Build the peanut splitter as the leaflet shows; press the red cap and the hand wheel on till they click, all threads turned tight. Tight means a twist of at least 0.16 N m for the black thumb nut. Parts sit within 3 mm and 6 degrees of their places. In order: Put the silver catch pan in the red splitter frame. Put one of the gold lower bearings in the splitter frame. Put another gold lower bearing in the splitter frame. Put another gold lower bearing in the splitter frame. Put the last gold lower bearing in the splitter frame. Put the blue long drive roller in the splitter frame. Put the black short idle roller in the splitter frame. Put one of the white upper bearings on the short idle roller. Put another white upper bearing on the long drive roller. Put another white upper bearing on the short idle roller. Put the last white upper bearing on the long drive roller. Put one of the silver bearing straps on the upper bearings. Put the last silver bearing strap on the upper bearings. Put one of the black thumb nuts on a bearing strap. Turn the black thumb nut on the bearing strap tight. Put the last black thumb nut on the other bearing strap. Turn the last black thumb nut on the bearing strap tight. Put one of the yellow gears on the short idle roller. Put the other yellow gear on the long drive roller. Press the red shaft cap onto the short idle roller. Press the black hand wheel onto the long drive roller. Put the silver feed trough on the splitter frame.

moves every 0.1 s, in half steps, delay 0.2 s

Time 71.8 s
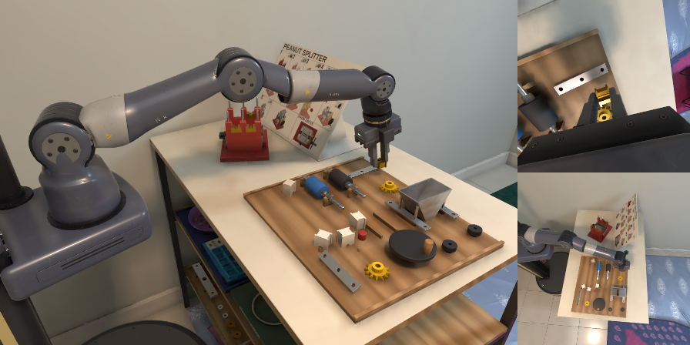C531 R577637478518598510590479538023e486563448

R448416534496484502500
R438408538496482504500
R432406544498478504500
R426412548496476504500
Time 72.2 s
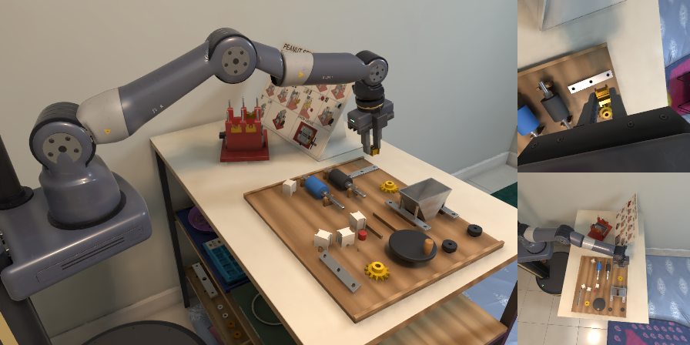C531 R570627483517598510587480545023e482550450

R418420553496472504500
R410434559496470504500
R404452563496468504500
R400466567494466504500
